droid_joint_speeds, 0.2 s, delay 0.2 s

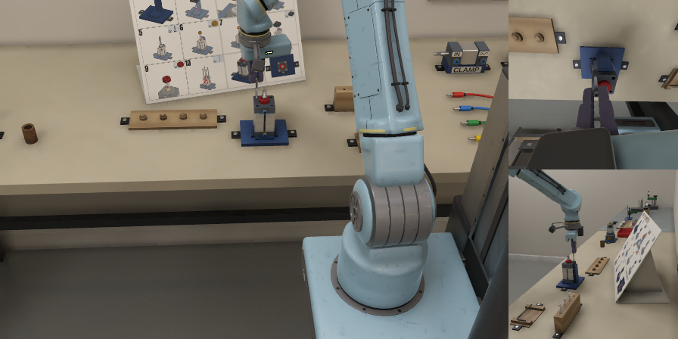R joints 86 33 26 100 -35 60 8, 259 -472 149, 0 0 -100, -97 -25 0, 7. Torso joints 533. Camera 323 706 901, -4 -75 -66, -100 5 1

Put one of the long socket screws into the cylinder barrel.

[-0.01, 0.03, -0.02, 0.02, 0.00, -0.06, 0.03, 1.00, 0.000]
